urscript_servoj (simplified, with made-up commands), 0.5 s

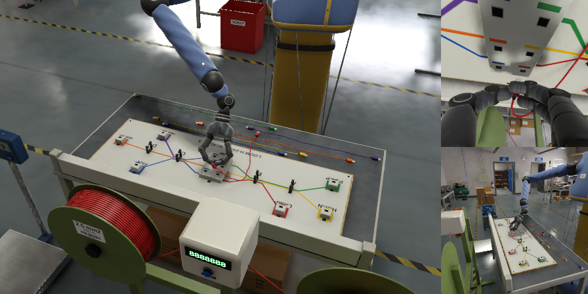R joints 69 57 -107 104 -22 -48 30, 810 -385 97, 64 -11 -76, 14 99 -2, 0, tips 0 -14 161, 15 -1 157, -15 16 162. Torso joints 925. Base. Camera 1975 -197 1184, -76 -10 -64, -13 99 0
servoj([1.2031, 0.9944, -1.8752, 1.8211, -0.3824, -0.8399, 0.5207])
rq_move(255)
set_thumb([0.000, -0.014, 0.161])
set_index([0.015, -0.001, 0.157])
set_middle([-0.015, 0.016, 0.162])
set_torso([0.925])
set_base([0.000, 0.000, 0.0000])

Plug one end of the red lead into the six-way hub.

servoj([1.1764, 0.9590, -1.8791, 1.7856, -0.3458, -0.8398, 0.5004])
set_thumb([0.000, -0.005, 0.156])
set_index([0.015, -0.001, 0.156])
set_middle([-0.015, -0.002, 0.151])
set_base([0.000, 0.000, -0.0001])
